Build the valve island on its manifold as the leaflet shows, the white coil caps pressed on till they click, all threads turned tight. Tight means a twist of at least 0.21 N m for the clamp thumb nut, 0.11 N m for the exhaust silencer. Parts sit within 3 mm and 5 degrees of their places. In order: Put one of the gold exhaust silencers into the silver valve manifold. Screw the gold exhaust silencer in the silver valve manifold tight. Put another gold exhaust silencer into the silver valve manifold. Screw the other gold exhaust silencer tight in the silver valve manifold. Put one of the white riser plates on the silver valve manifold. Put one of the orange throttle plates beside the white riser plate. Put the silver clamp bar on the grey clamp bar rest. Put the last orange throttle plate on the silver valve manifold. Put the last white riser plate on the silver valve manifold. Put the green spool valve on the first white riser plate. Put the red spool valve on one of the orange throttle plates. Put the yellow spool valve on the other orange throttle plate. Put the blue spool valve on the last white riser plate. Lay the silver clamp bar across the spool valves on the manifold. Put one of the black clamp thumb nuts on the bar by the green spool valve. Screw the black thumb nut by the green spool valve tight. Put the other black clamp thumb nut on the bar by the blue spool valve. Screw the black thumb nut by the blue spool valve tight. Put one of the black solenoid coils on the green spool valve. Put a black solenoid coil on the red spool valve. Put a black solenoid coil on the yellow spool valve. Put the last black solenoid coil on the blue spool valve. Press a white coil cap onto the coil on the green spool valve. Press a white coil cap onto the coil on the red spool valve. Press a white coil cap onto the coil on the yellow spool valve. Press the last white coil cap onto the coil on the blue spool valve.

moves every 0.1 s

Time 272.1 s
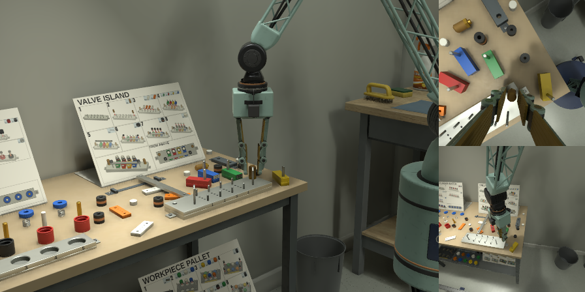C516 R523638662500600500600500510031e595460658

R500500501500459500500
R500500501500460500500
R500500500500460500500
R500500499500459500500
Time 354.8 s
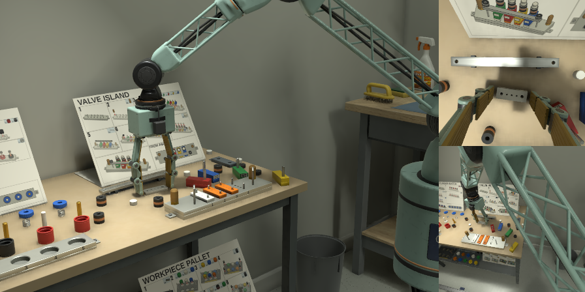C516 R448648652500600500583500556091e547500653

R500500500500500500460
R500500500500500500460
R500500500500500500490
R500499499500500500490
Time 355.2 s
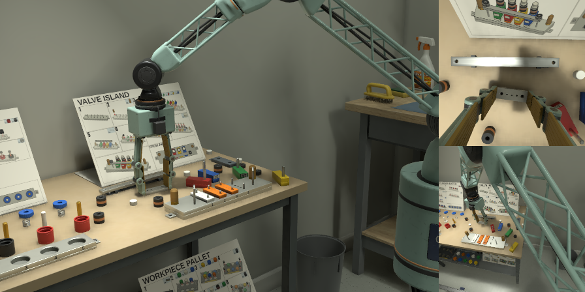C516 R448648652500600500583500556075e547500653

R503494500500501500490
R509489499500505500500
R525484497500516500500
R542483495500528500500
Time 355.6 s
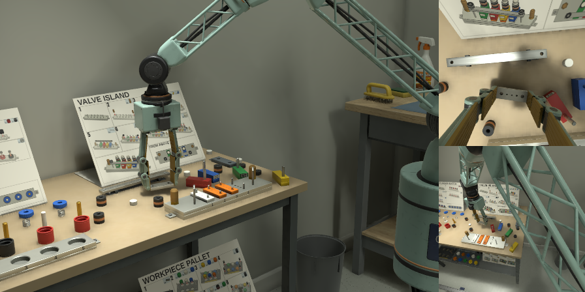C516 R452644652500600500588500547075e552495652

R554481494500535500500
R558480493500538499500
R560480493499539497500
R560479493499538496500
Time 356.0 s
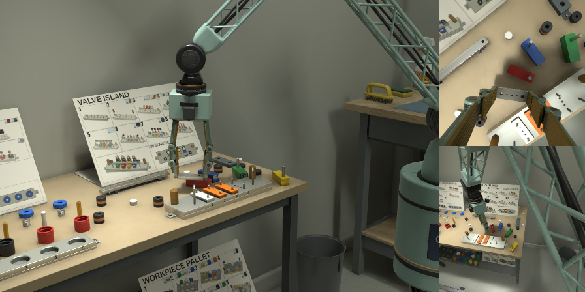C516 R479635649497600500599503486075e570477651

R560480493499538496500
R559481492499538497500
R552484493499539497500
R544490494499537497500
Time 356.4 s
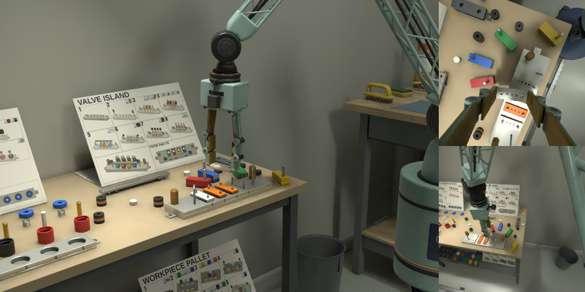C516 R503628646496600500576503435075e590463650

R533506496500524496500
R523520497500509496500
R511523499
R504516500
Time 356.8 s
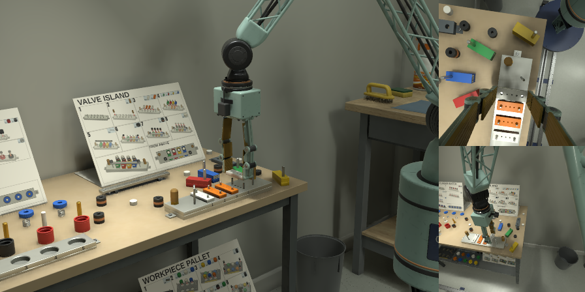C516 R511634645500600500566500425075e591462649

R500507500500500500500
hold
hold
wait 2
R500500499
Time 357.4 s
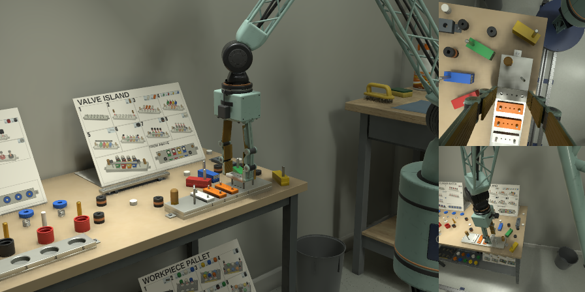C516 R511635645500600500566500425075e590463649

R501501499
R501503499
R500504500
R500505500
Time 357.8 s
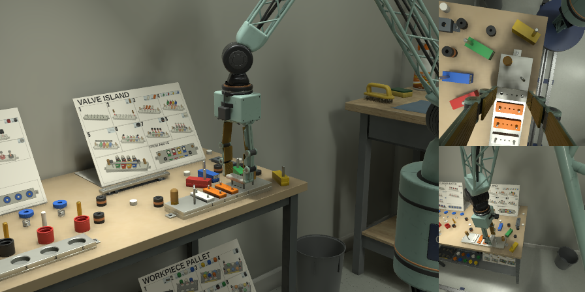C516 R511637645500600500566500425075e589463648

R500506500
R500506500
R500506500
R501505500
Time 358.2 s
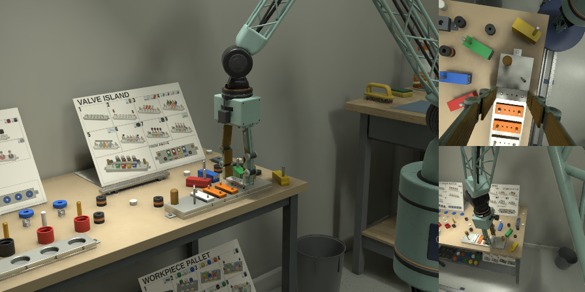C516 R511639645500600500566500425075e588464648

R500506500
R500505500
R500505500
R501503500
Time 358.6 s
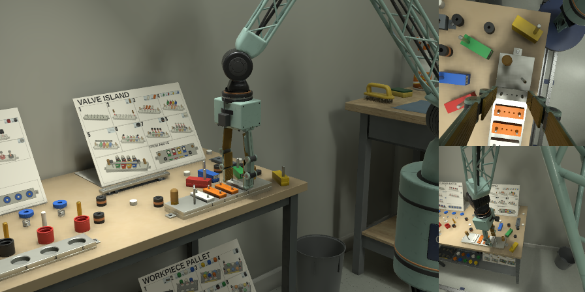C516 R511641645500600500566500425075e586465648

R500502500
hold
hold
R500501500500500500511
hold
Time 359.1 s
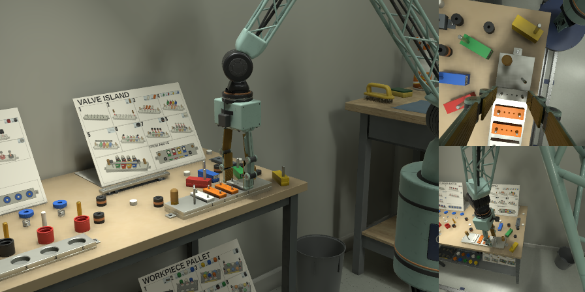C516 R511642645500600500566500425075e586465648

hold
hold
R500495500
R500488500
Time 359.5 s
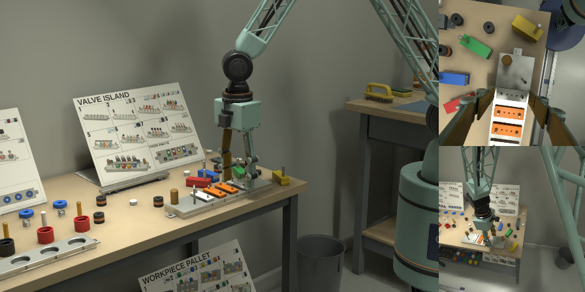C516 R511641645500600500566500425086e586465648

R500476502
R499463507
R498462521500501499500
R495473540500503499500
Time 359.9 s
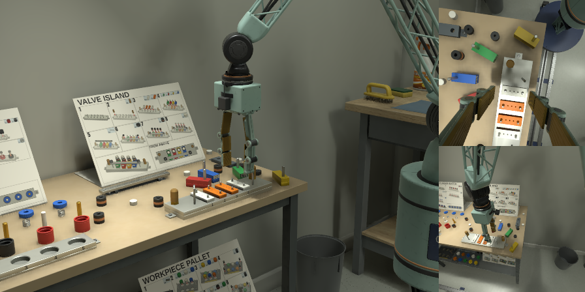C516 R511628648499600500565501424086e595460651

R492489554500504499500
R492498560500504500500
R494506555500503500500
R495514545501502500500
